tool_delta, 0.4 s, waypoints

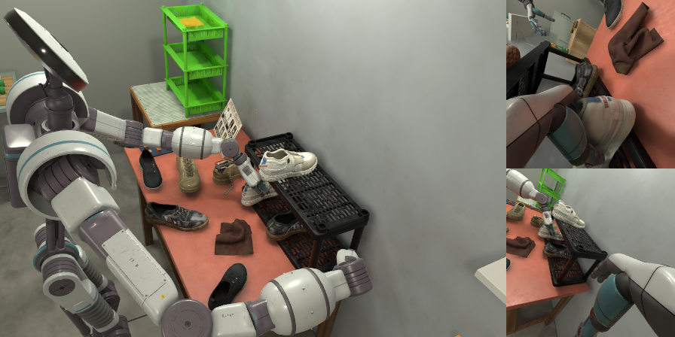R 347 1096 887, 5 98 17, 30 -18 94, 119, tips 21 -12 152, 30 128 154, 6 128 155. L 122 1313 1564, 48 83 28, -51 0 86, 51, tips 21 -10 154, 30 -82 153, 6 -81 153. Base. Camera 1399, 4 61 79, 100 -7 0

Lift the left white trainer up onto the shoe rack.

R500500500t500500500m500500500 L501500489500500500482t503462493i499528492m500517497 B500500500
